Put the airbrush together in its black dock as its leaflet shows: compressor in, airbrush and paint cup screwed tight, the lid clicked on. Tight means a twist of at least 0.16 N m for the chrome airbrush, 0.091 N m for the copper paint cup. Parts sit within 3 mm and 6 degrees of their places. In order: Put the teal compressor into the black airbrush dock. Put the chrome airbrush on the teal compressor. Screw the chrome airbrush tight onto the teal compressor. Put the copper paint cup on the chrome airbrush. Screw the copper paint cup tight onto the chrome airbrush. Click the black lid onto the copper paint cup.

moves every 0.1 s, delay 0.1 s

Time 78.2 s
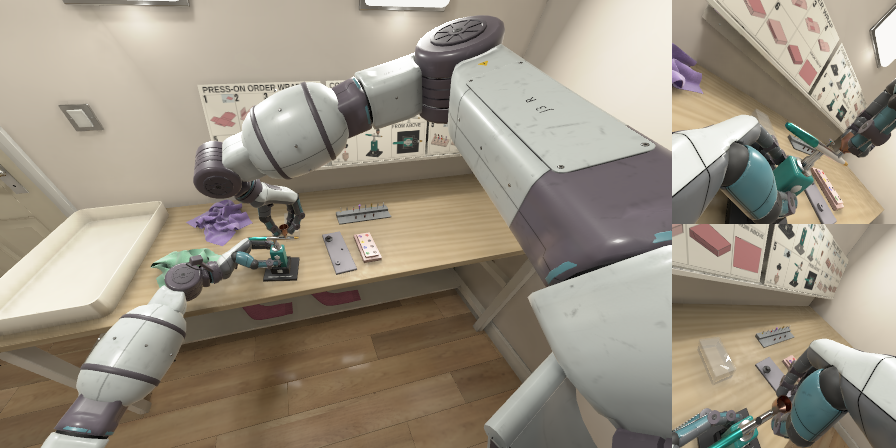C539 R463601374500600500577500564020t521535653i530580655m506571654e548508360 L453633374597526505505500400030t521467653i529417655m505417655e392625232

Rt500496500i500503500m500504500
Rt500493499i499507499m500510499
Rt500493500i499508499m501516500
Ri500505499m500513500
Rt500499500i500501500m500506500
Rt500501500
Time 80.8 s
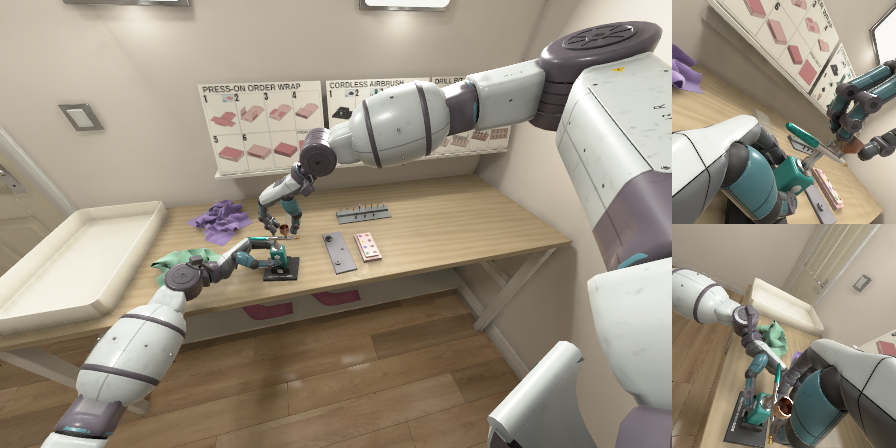C539 R463601374501600501401501512037t521529653i530587654m506587654e596516354 L453633374596526505505500400030t521467653i529417655m505417655e392626232

R500500500499472500500
R499499500499468500500
R499500500499465500500
R499501501499461500500e471518511
R499500500499455499500
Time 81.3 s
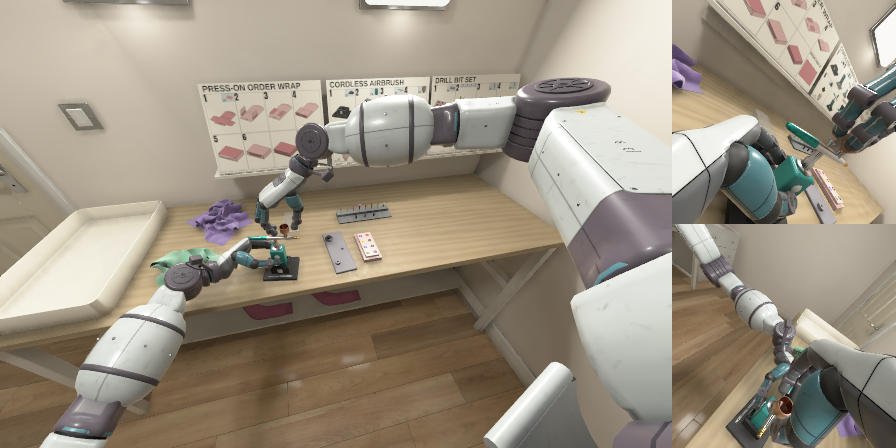C539 R463600374500600501410500457037t521529653i530587654m506587654e590528358 L453632374596526505505500400030t521467653i529417655m505417655e392625232

R498500500499449499500e450511513
R498501499499444499500
R498500500499442499500e437503510
R499501499500442498500e436496507
R499499499501441498500e440489503
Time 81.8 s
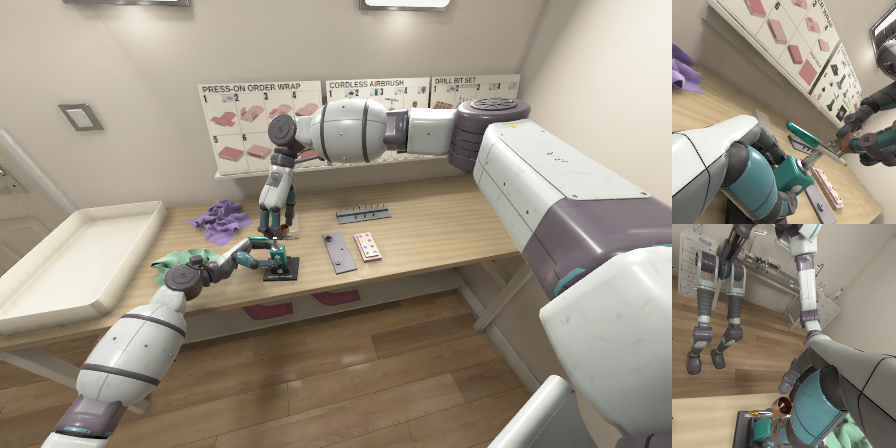C539 R463601374498600500483499401037t521529653i530587654m506587654e563532363 L453633374597526505505500400030t521467653i529417655m505417654e392625232

R499499499501441498500e446488500
R499499499501442497500e451485498
R499499500502444497500e460478496
R500499500502452498500e471473495
R500498500501470498500
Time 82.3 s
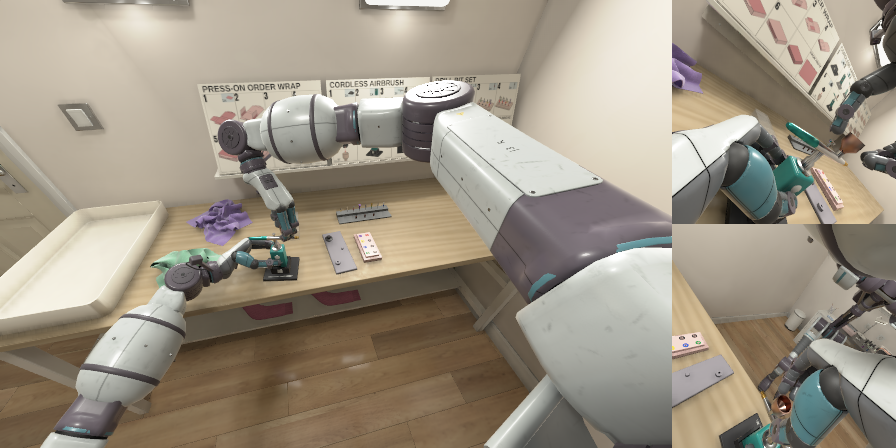C539 R463601374498600499576501435037t521529653i530587654m506587654e543523362 L453633374597526504505500400030t521467653i529417655m505417655e392625232

R501499500501486498500e492488497
hold
hold
hold
hold
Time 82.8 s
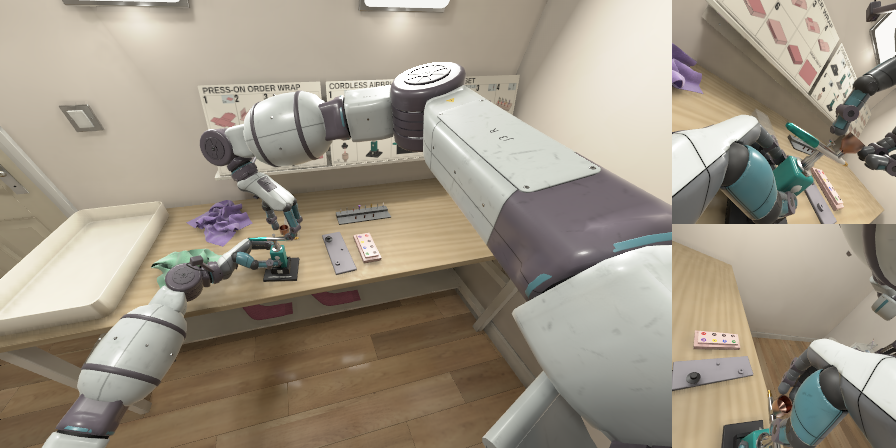C539 R463602374500600499587500451037t521529653i530587654m506587654e540521362 L453634374597526505505500400030t521467653i529417655m505417655e392626233

Rt500502500i500498500m500499500
Rt500504500i500496500m500496500
Rt500504500i500496500
Rt500504500i500496500m500496500
Rt500503500i500496500m500496500
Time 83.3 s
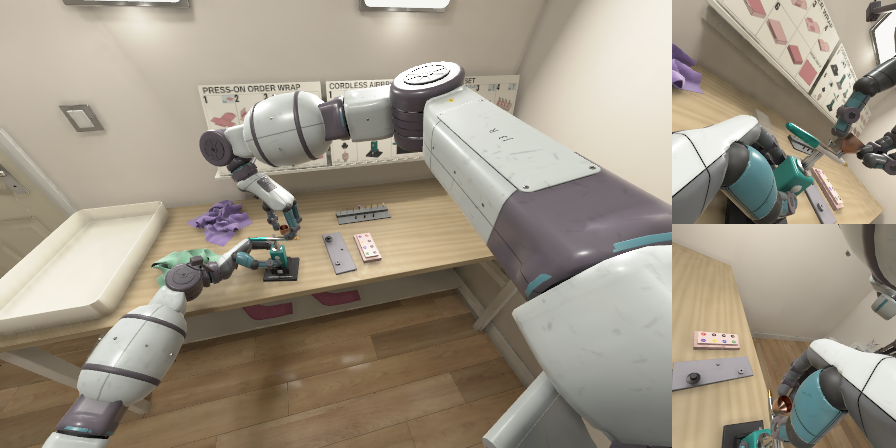C539 R463602374500600500587500450029t521533653i530582654m506583654e540521362 L453634374597526505505500400030t521467653i529417655m505417655e392626233

Rt500503500i500496500m500496500
Rt500503500i500495500m500496500
Rt500503500i501500500m500496500
Rt500499500i500501500m500496501
Rm500496501
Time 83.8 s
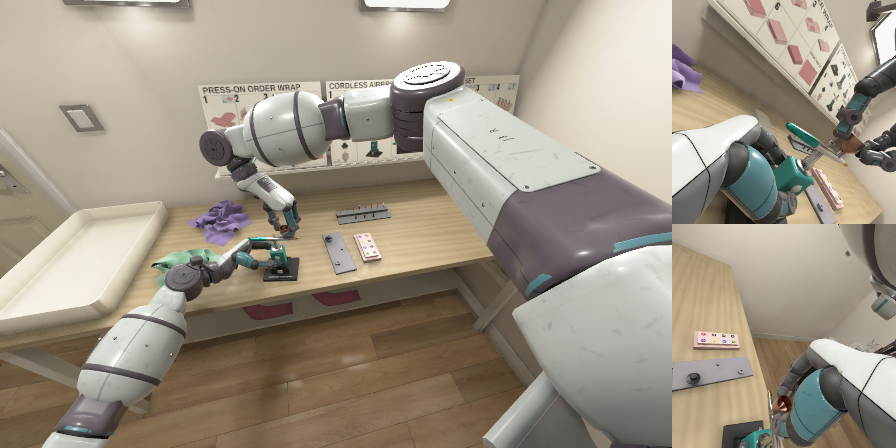C539 R463602374500600500587500450022t521535653i530580655m506576655e540521362 L453634374597526505505500400030t521467653i529417655m505417655e392626233

R500500500500506500500m500495500
R500500500500527500500m500494500
R500500501500547500500m500494500e519509503
R501501501500556500500m500498500e529506503
R501499501500557500500t501506499i500496499m500499499
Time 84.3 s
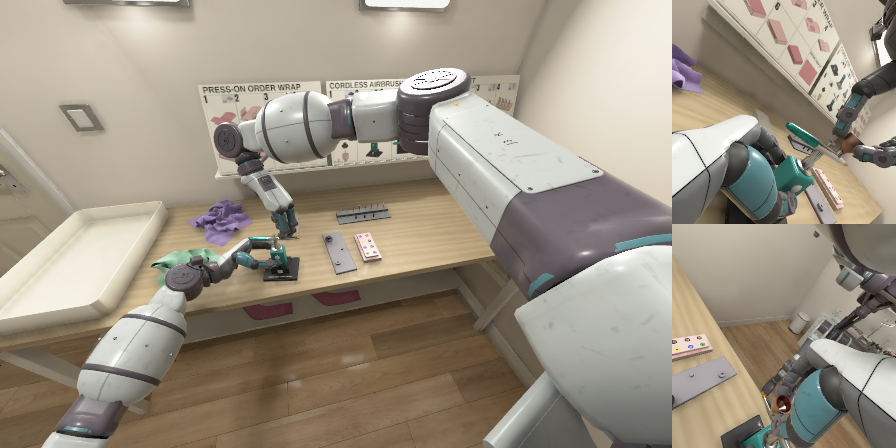C539 R463601374501600501548500412020t521534653i530580655m506570655e547523363 L453633374597526505505500400030t521467653i529417655m505417654e392625232

R501499501499557501500t501513497i500491498m500497498e547504501
R501500501499557502500t502519495i500488497m500494497
R501499501500557502500i500489497e557497496
R501500500499557501500i499488496e560494492
R501499500500558502500e559489489
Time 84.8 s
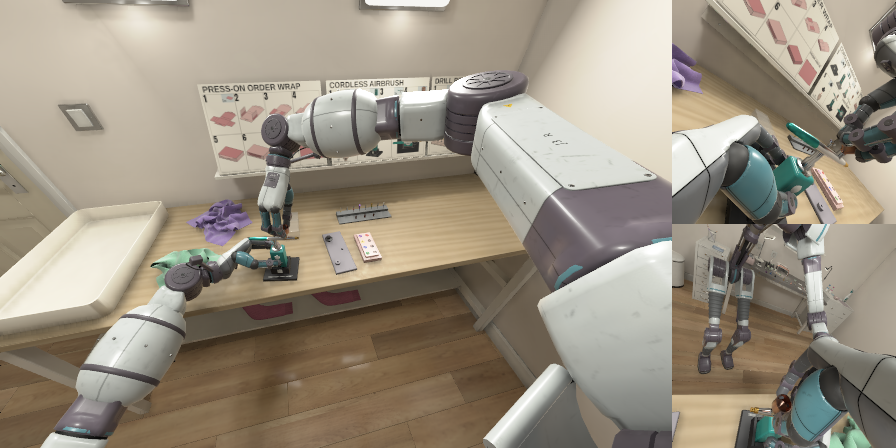C539 R462601374502600501451501413014t520538652i530578654m505567653e572522362 L453633374596526505505500400030t521467653i529418655m506417655e392625232

R502499500500556502500
R502499499500549502500e544481486 Le500501500
R501500499500544502500
R500499500500538502500e520468487
R500499499500531502500
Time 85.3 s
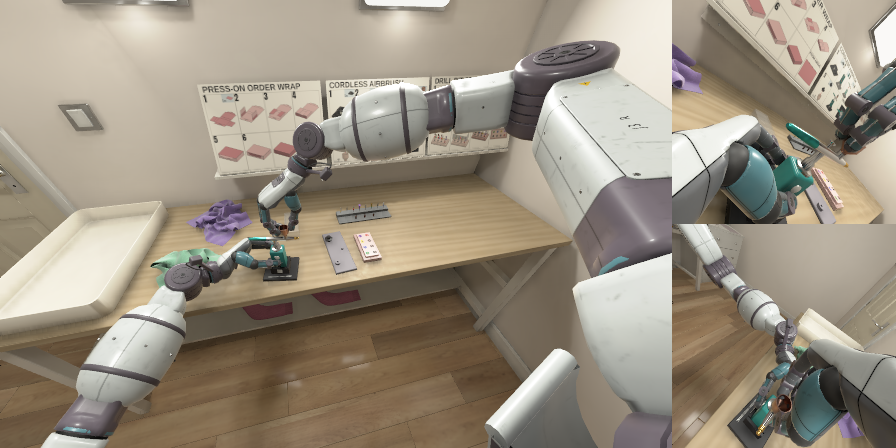C539 R463601374501600499402501481014t521538653i529578654m505567653e590511355 L453633374597526505505500400030t521468653i529418655m506417655e392625232

R501500499501526501500
R501500500501524500500
R500499500501523500500e483450487
R500499500501522500500m501498500e477451487
R500499499501521500500e481463489
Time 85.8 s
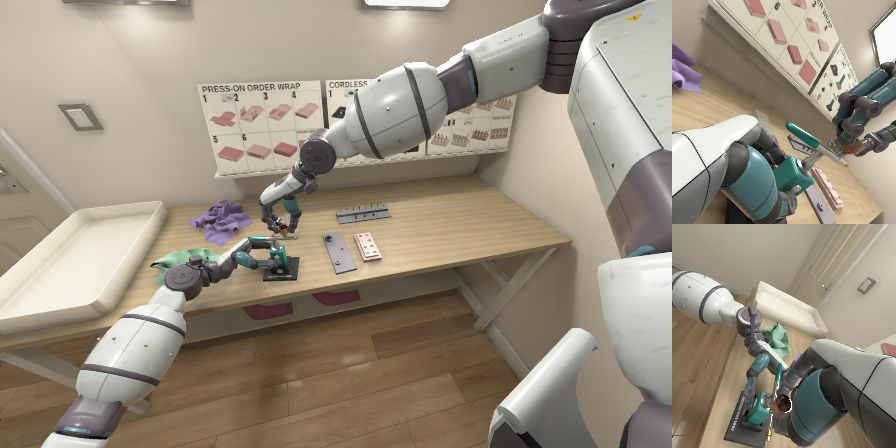C539 R463601374500600499403501524014t521538653i529578654m506567653e585490350 L453633374597526504505500400030t521468653i529418655m506417655e392625232

R501500499500520500500e492484495
R501500499500519500500e503504501
R501500500501519499500e510517505
R500501500501520499500e511525508
R499501499500527499500e510537512
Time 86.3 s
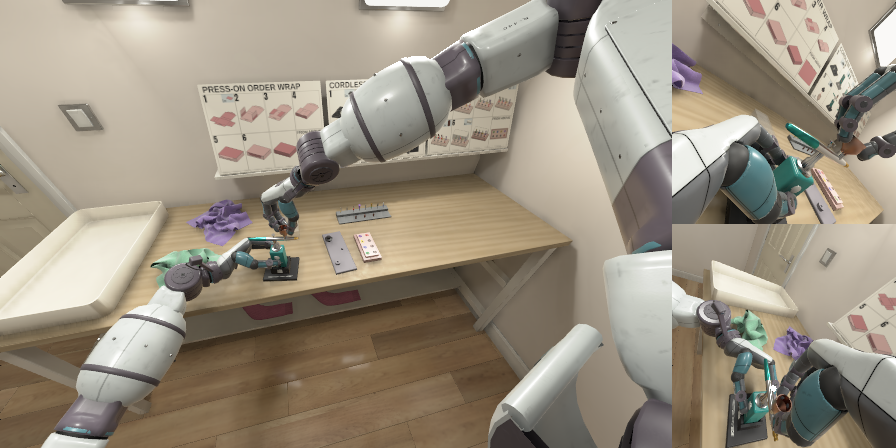C539 R463601374500600499417501556014t521538653i529578654m506567654e586492350 L453633374597526505505500400030t521468653i529418655m506417655e392625232

R499500499501538500500e501542515
R500501500501547500500
R499501500501553499500e458504512
R498500499501554498500
R497500499501550498500e442492507
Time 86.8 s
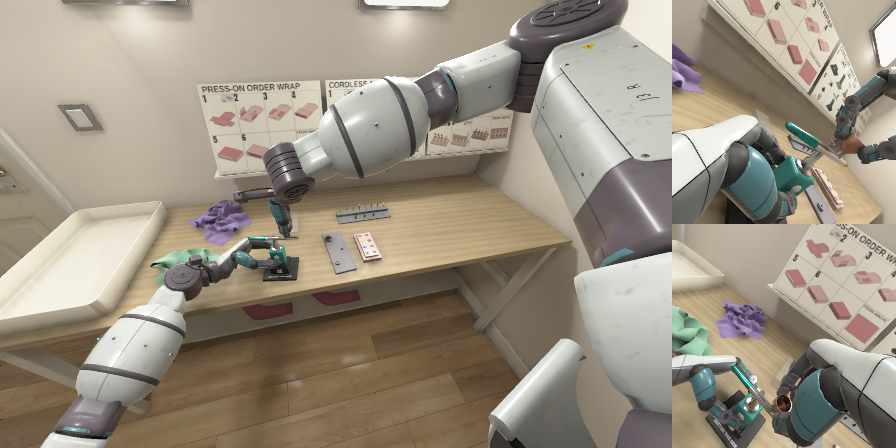C539 R463600374499600499485501599014t521538653i529578654m506567654e575502357 L453633374597526504505500400030t521467653i529418655m506417655e392625232

R498500500501545498500
R500500500501541498500
R500500500501539498500e459502503
R499500500500536498500
R498499499500531498500e469504501
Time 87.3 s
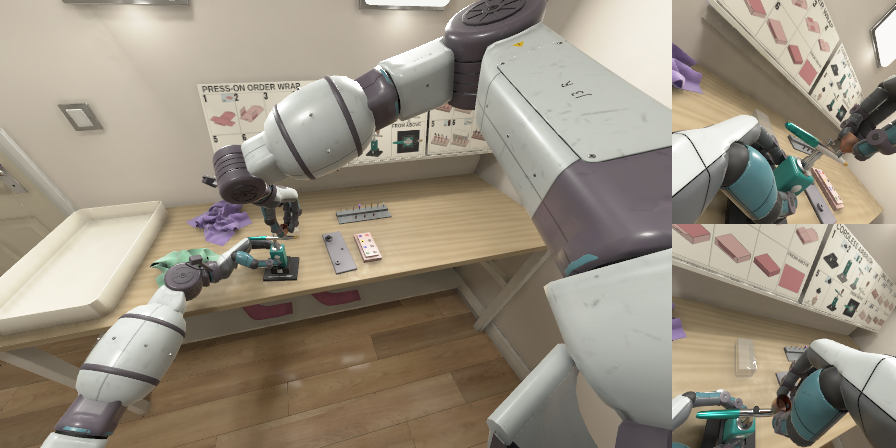C539 R463601374499600500555501583014t520538653i530578654m506567654e554502359 L453633374597526504505500400030t521467653i529417655m505417655e392625232

R499500500500526498500t504517496m500498499e472497498
R500499501500520499500
R500499500500512499500
hold
Rt507516495i500488496
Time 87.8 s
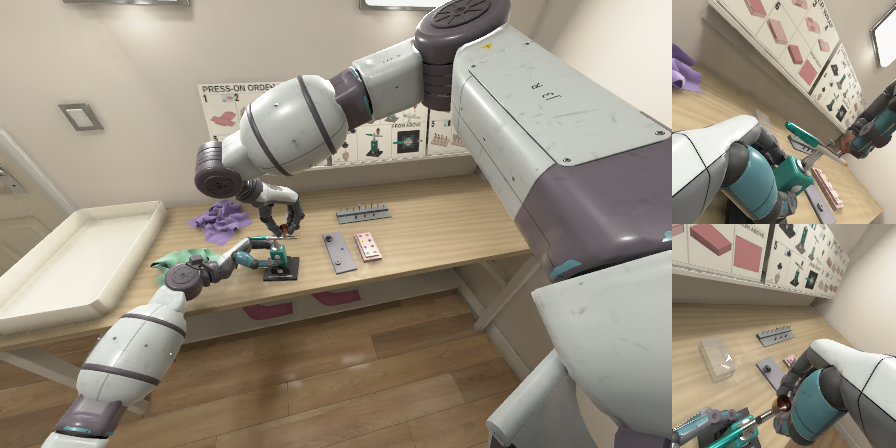C539 R463601374500600499577500564015t519538653i530578654m506569655e546502358 L453633374597526504505500400030t521467653i529417655m505417655e392625232

hold
R500499501500503500500
R500499501500510500500e492499499
R500499500500517500500
R499499500501519500500
R499499500500517500500t508517495
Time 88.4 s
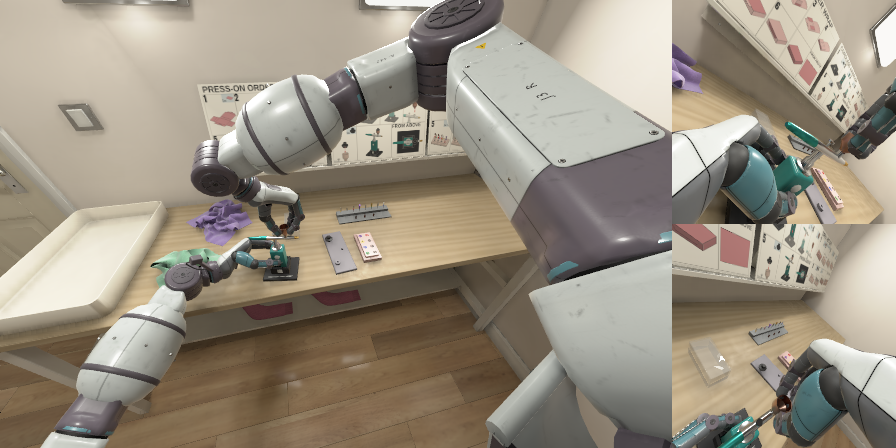C539 R463601374500600500586500551015t519538653i531578654m506569655e543503358 L453633374597526504505500400030t521467653i529417655m505417655e392625232

R500499500500510500500
hold
hold
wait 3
R500499501
hold
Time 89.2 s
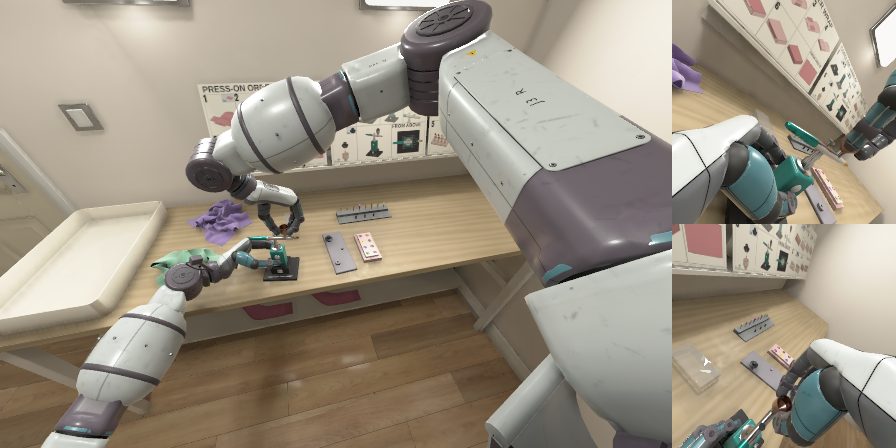C539 R463601374500600500591500541015t520538653i531578654m506569655e542504358 L453633374597526504505500400030t521467653i529417655m505417655e392625232

hold
hold
R500499500500493500500t505510498i499493498m500497499
R500499500500484500500t501502500i500499500m500499500
R501499500500476500500t500499500i500501500m500501500e512490498
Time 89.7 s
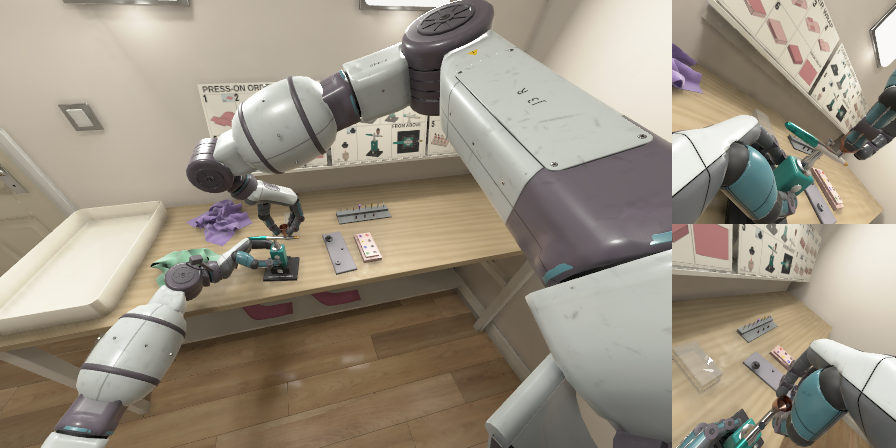C539 R463601374500600500586500551016t521537653i531578654m506569655e543504358 L453633374597526504505500400030t521467653i529417655m505417655e392625232

R501499500500472500500
R500495500500476500500t499500500i500500499m500502500
R500491500500483501500t499500500i500501500m500502500
R500488500500485501500t499497499i500504500m500505499
R500485500500484500500t500492499i500508500m500510499
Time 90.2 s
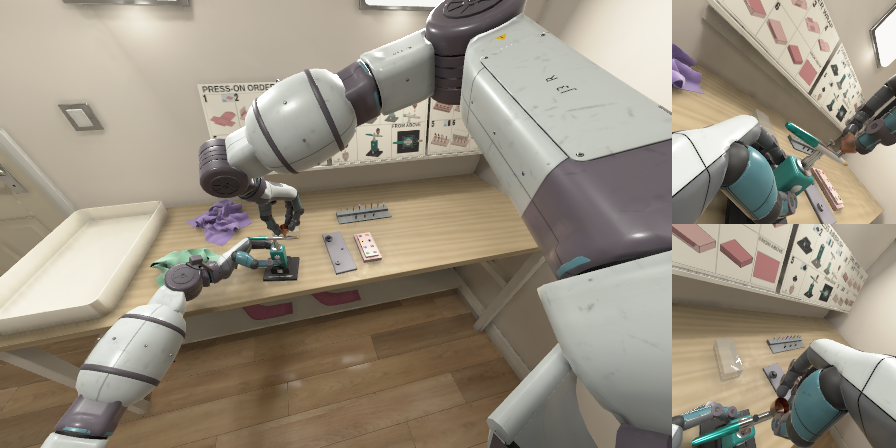C539 R463597374500600500558500581024t520534653i531582654m506574654e552499357 L453633374597526505505500400030t521467653i529417655m505417655e392625232

R500482500500481500500t501490500i499510500m501516499e520488496
R499481500500479501500t501494500m500513500e524487495
R500487501500486501500t501499501i499502501e517491496
R501495500
R500500500500499500500i500498500
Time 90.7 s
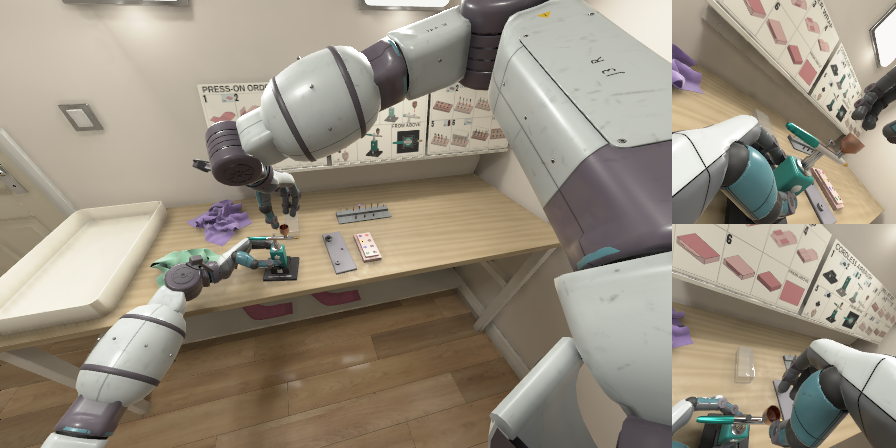C539 R463590374500600500538500593042t521527653i530590655m506589654e559494356 L453633374596526505505500400030t521467653i529417655m505417655e392625232

hold
Rm500499500
Rt500496501i499506502m500495498
Rt500483502i497519503m501480485
Rt501474501i494532500m502471464
Rt500466498i493531497m502473448
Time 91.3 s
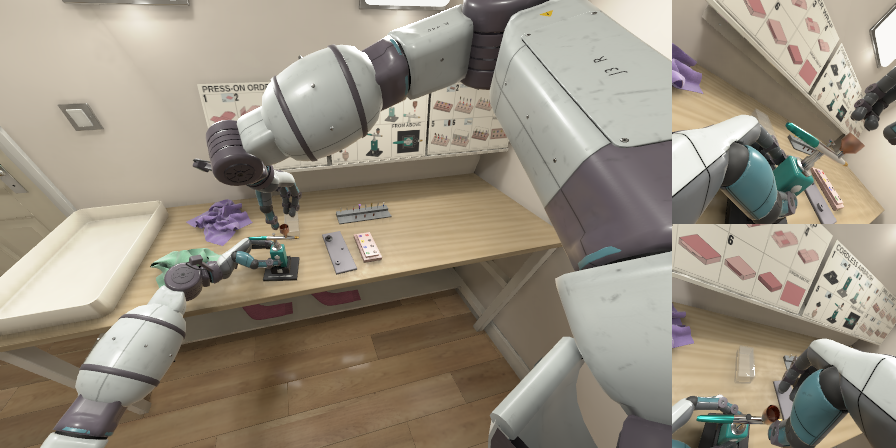C539 R463590374500600500538500593050t521517655i528602657m506574644e560494356 L453633374597526505505500400030t521467653i529417655m505417655e392625232

Rt500474496i495521495
Rm501496481
Rm500499493
Rm500501495
Rm500501496
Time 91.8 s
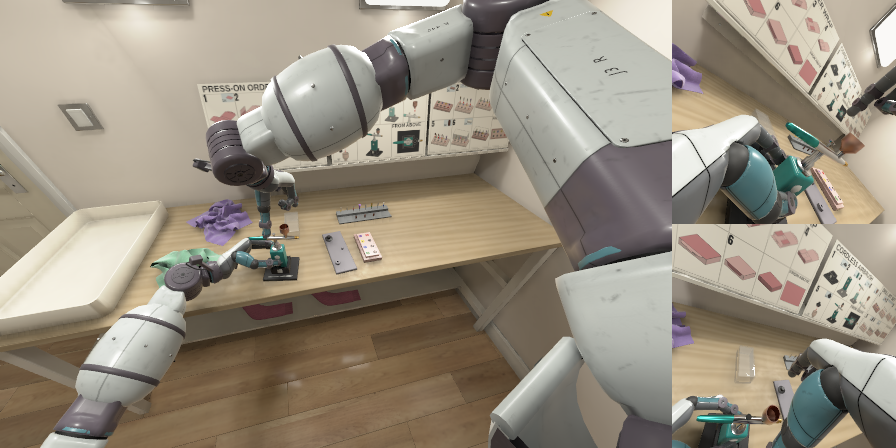C539 R463590374500600500538500593084t522486652i522629652m508554595e560494356 L453633374597526505505500400030t521467653i529417655m505417655e392625232

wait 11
Lt501474492i500519493
hold
hold
hold
hold
hold
hold
hold
hold
hold
hold
R510500507502498508500t500509502i500489502
R521500514504495516500t500513502i500486502e559511498
